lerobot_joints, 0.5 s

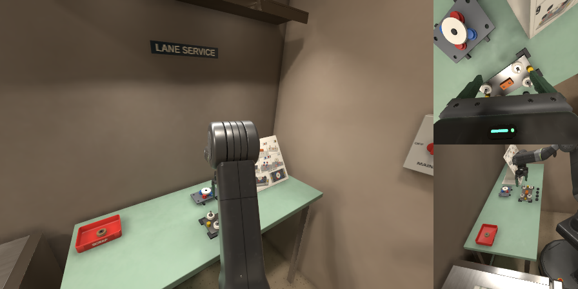R joints -26 37 71 0 72 10, 579 179 93, 0 0 -100, 27 -96 0, 106. Torso joints 344. Base. Camera -79 28 606, 90 27 -35, 29 -96 0
{"j1.pos": -25.8, "j2.pos": 36.8, "j3.pos": 71.5, "j4.pos": 0.0, "j5.pos": 71.6, "j6.pos": 10.3, "grip.pos": 96, "t1.pos": 343.9, "forward.pos": 0.0, "left.pos": 0.0, "turn_left.pos": 0.0}

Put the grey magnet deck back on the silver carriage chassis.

{"j1.pos": -32.6, "j2.pos": 47.0, "j3.pos": 53.7, "j4.pos": 0.2, "j5.pos": 79.1, "j6.pos": 61.0, "grip.pos": 96, "t1.pos": 343.9, "forward.pos": 0.0, "left.pos": 0.1, "turn_left.pos": 0.0}
